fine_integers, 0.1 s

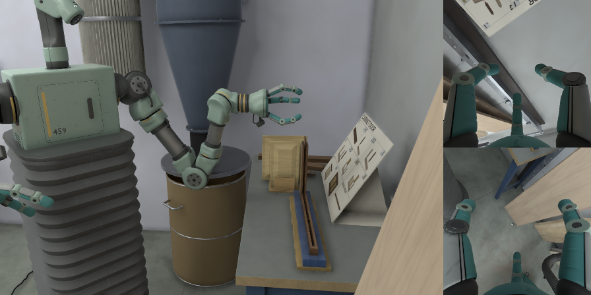R 456 -219 260, 30 63 -71, 94 -30 13, 142, tips 0 -82 147, 71 41 147, -71 41 147. L 424 586 377, 72 70 0, -70 72 0, 69, tips 0 43 146, 37 -21 147, -37 -21 146. Base. Camera 1173 -295 600, -75 58 -31, 62 79 -2
45596,-21904,26039,-20813,-16049,-9612,14210,0,-8184,14667,7070,4080,14674,-7071,4081,14673,42420,58620,37697,-6030,14809,6026,6908,0,4266,14636,3689,-2115,14653,-3681,-2113,14626,0,0,0

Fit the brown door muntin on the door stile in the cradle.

45568,-22228,25974,-20796,-16026,-9634,14210,0,-8180,14669,7068,4079,14675,-7068,4079,14675,42387,58265,37881,-6008,14797,6047,6989,0,4293,14640,3730,-2157,14623,-3731,-2159,14597,85,740,101
